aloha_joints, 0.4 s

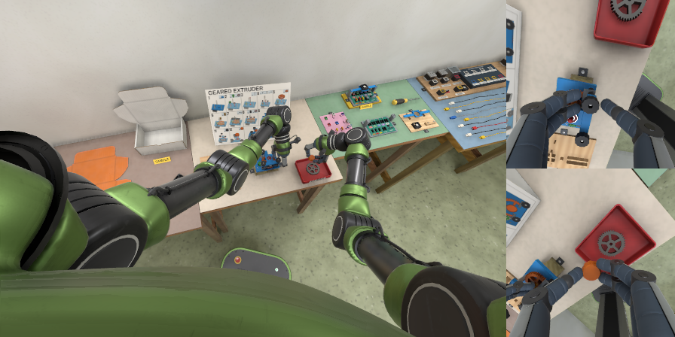R joints 4 21 69 52 -82 95, 620 -144 132, 5 20 -98, -23 -95 -21, 19, tips 0 -19 145, 12 17 146, -12 18 146. L joints -18 36 44 30 -105 52, 581 3 117, 1 1 -100, -85 -53 -2, 28, tips 0 23 145, 12 -22 146, -12 -22 146. Torso joints 826. Base. Head 13 63. Camera 97 13 961, 44 10 -89, 22 -98 0
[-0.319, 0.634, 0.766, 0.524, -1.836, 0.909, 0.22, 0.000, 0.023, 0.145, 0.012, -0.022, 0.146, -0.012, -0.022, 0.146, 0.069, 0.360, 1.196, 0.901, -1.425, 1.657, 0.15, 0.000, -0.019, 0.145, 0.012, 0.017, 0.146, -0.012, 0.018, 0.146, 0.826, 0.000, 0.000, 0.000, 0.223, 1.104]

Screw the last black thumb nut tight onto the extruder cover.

[-0.294, 0.389, 1.167, 0.663, -1.364, 1.798, 0.22, 0.000, 0.023, 0.145, 0.012, -0.022, 0.146, -0.012, -0.022, 0.146, 0.069, 0.361, 1.195, 0.901, -1.424, 1.656, 0.04, 0.000, -0.013, 0.143, 0.012, 0.012, 0.144, -0.012, 0.012, 0.144, 0.826, 0.000, 0.000, 0.000, 0.223, 1.104]
